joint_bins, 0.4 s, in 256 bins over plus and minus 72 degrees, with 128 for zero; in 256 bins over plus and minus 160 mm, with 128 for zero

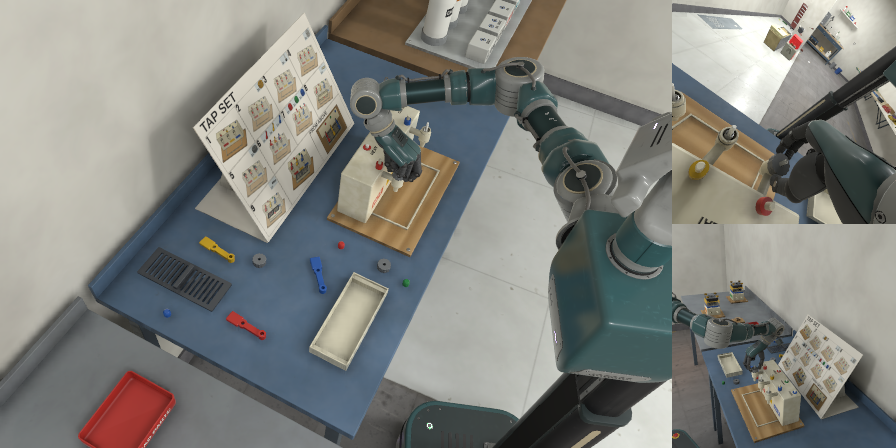R joints 55 77 -67 83 100 -111 -153, 351 -462 982, -1 0 -100, -94 35 1, 29, tips 15 25 124, 24 69 126, 6 68 126, -10 40 66, -21 39 60. Torso joints 800. Base. Camera 469 510 2042, 1 -60 -80, -99 -11 7

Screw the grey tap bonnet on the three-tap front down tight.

125 131 130 124 139 135 144 30 129 141 124 127 121 126 128 123 126 128 128 126 128 128 125 128 128 128 128
